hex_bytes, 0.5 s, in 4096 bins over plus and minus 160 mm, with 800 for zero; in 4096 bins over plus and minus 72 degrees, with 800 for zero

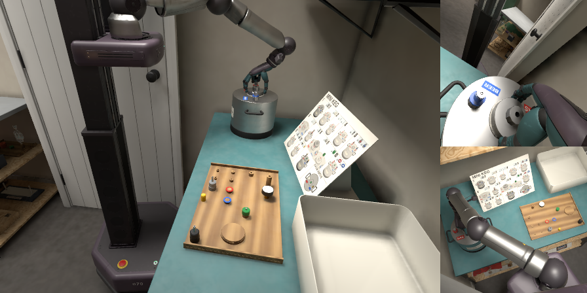R 187 402 1212, 0 100 -1, -98 0 21, 71, tips 15 4 124, 24 90 125, 7 90 125, -10 40 59, -21 40 53. Base. Camera 1394, 2 51 86, 100 -4 0

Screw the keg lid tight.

7FA7FD7FF8027FCE666A78008008008008008008008008007FA80B7F47FB80F7EB800800800
